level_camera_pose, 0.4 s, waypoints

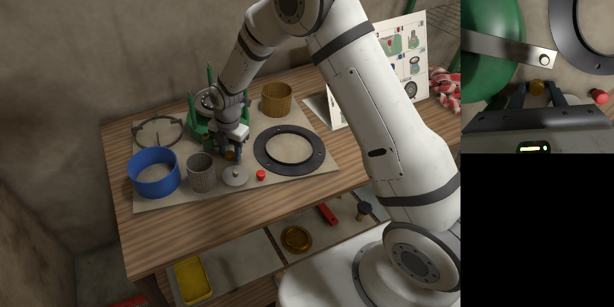R -34 668 641, 0 100 1, 84 1 -54, 46. Base. Camera 697, -4 72 69, 100 5 0
R491667410500600501584501446046 B500500500

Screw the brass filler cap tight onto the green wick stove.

R491667410500600501584501446034
